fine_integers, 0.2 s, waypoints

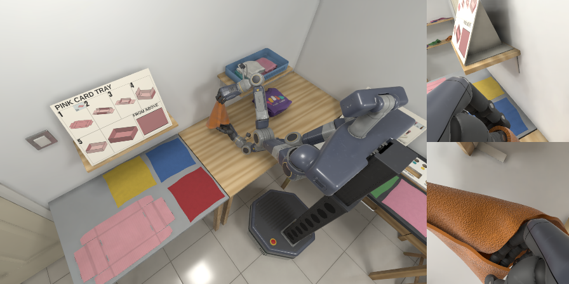R 632 214 154, 58 78 25, 80 -60 3, 10, tips 15 35 123, 21 59 125, 4 61 125, -13 58 122, -28 60 109. L 658 200 384, 49 16 -86, -11 -96 -24, 0, tips 13 -38 125, 21 -50 126, 4 -50 126, -13 -47 122, -27 -49 110. Base. Camera -64 766 1225, 47 -35 -81, -57 -82 2
63242,21395,15410,-14054,-7347,-18481,1029,1536,3488,12344,2079,5927,12471,404,6106,12499,-1270,5808,12206,-2761,6000,10888,65760,20041,38412,-28290,2430,-7242,0,1332,-3768,12497,2130,-5041,12566,395,-5023,12573,-1291,-4720,12175,-2716,-4943,10960,0,0,0

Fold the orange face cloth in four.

63221,21404,15423,-14056,-7347,-18479,1546,1537,3183,12423,2079,6234,12486,404,6243,12480,-1267,6237,12200,-2732,6458,10885,65756,20038,38422,-28290,2426,-7245,0,1674,-5846,11726,1978,-3837,12095,445,-4474,12300,-1291,-4714,12176,-2710,-4940,10960,-8,26,1
